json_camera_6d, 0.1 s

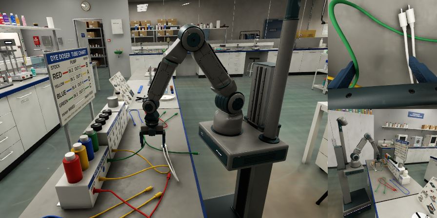R -57 190 1010, 2 94 35, 100 -2 0, 100. Base. Camera 599, -3 -94 -35
{"arm": {"position": [-0.057, 0.190, 1.010], "rotation": [-0.005, -0.350, 0.937, 1.000, -0.020, -0.002], "gripper": 0.100}, "base": [0.000, 0.000, 0.000]}

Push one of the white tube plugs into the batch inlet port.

{"arm": {"position": [-0.047, 0.149, 1.019], "rotation": [-0.007, -0.407, 0.913, 1.000, -0.022, -0.002], "gripper": 0.080}, "base": [0.000, 0.000, 0.000]}
